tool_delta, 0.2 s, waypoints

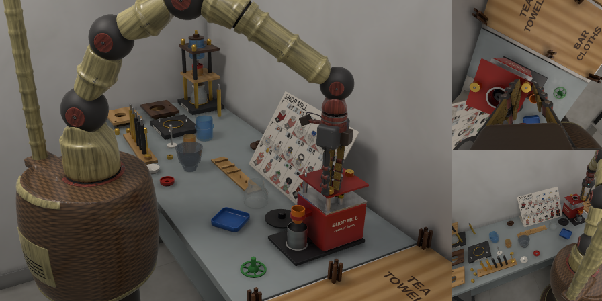R 260 689 1227, 0 100 0, -57 0 -82, 30. Camera 907, -1 43 90, 100 2 0

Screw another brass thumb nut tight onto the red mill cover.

R500499500501500443500
